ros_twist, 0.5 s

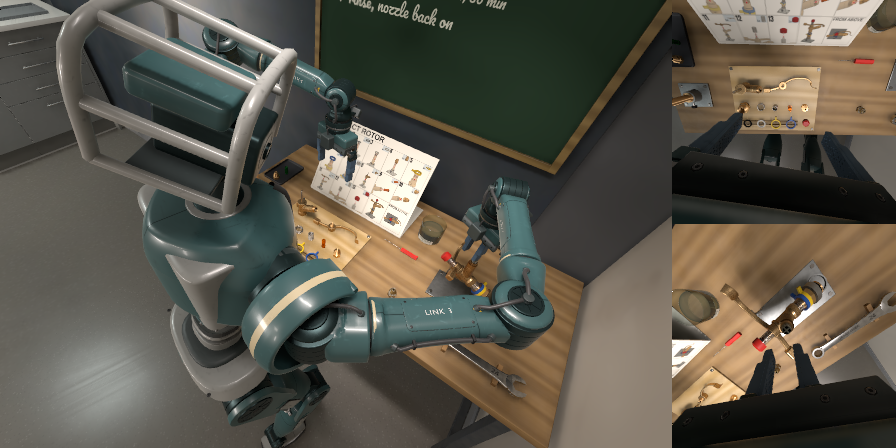R 559 -245 216, 0 1 -100, -22 -97 -1, 26. L 407 160 302, -1 0 -100, 4 -100 0, 110. Base. Camera -73 -396 850, 46 50 -73, 78 -62 7

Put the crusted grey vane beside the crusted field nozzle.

right_twist: {linear: {x: 0.033, y: -0.024, z: -0.054}, angular: {x: 0.00, y: 0.01, z: -0.02}}
right_gripper: {position: 0.026}
left_twist: {linear: {x: 0.000, y: 0.000, z: 0.000}, angular: {x: 0.00, y: 0.00, z: 0.00}}
left_gripper: {position: 0.110}
cmd_vel: {linear: {x: 0.000, y: 0.000}, angular: {z: 0.000}}
